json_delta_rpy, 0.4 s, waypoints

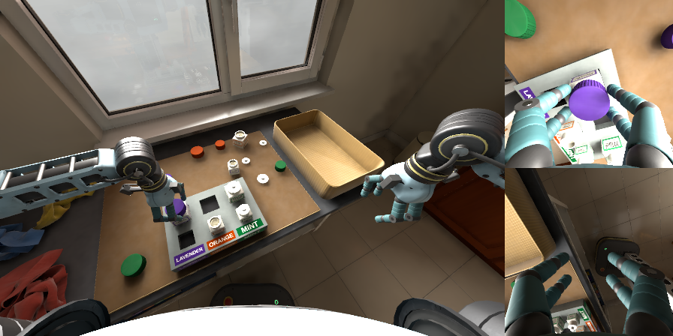R 324 -322 193, 0 0 -100, -100 -9 0, 53, tips 19 -35 131, 19 34 131, -19 34 131, -19 -34 131. L 358 234 108, 0 0 -100, 100 7 0, 49, tips 19 32 131, 19 -33 131, -19 -33 131, -19 33 131. Base. Head 0 51. Camera 128 -1 582, 63 0 -78, 0 -100 0

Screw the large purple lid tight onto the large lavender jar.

{"right": {"position": {"x": -0.1, "y": -0.2, "z": -0.1}, "grip": 0.48, "index": {"index_x": 0.0, "index_y": 0.3, "index_z": 0.0}, "middle": {"middle_x": 0.0, "middle_y": 0.9, "middle_z": 0.0}, "ring": {"ring_x": 0.0, "ring_y": -0.9, "ring_z": 0.0}}, "left": {"position": {"x": 0.5, "y": 0.4, "z": -0.6}, "rotation": {"roll": 0.0, "pitch": 0.1, "yaw": -9.2}, "grip": 0.24, "thumb": {"thumb_x": 0.0, "thumb_y": -4.1, "thumb_z": 0.1}, "index": {"index_x": 0.0, "index_y": 3.7, "index_z": 0.1}, "middle": {"middle_x": 0.0, "middle_y": 4.1, "middle_z": 0.1}, "ring": {"ring_x": 0.0, "ring_y": -4.0, "ring_z": 0.1}}, "base": {"forward": -0.2, "left": 0.1, "turn_left": 0.0}}
